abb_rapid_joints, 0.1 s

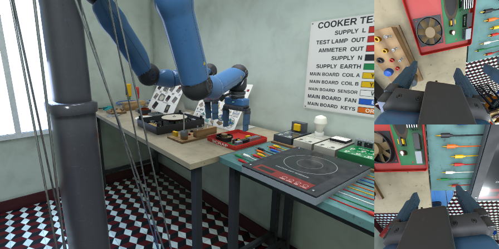R joints -16 16 84 1 -101 12, 515 -82 133, -2 2 -100, 7 -100 -2, 94. L joints -9 24 73 9 -100 -16, 563 110 138, -7 -14 -99, -43 -89 16, 94. Torso joints 789. Base. Camera -331 -794 412, 61 75 -24, 77 -63 -2
T_ROB_R: MoveAbsJ [-16.3,16.5,83.9,1.4,-101.2,12.5], vmax, fine, tool0;
T_ROB_R: g_MoveTo 93.7;
T_ROB_L: MoveAbsJ [-8.6,24.2,72.9,8.8,-99.5,-15.8], vmax, fine, tool0;
T_ROB_L: g_MoveTo 94.0;
Set_torso [788.5];
Set_base [0.0,0.0,0.0];

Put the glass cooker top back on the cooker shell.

T_ROB_R: MoveAbsJ [-16.0,16.4,84.0,1.5,-101.1,12.2], vmax, fine, tool0;
T_ROB_L: MoveAbsJ [-8.8,24.3,72.8,8.7,-99.5,-15.6], vmax, fine, tool0;
Set_base [-3.7,-48.4,-0.8];
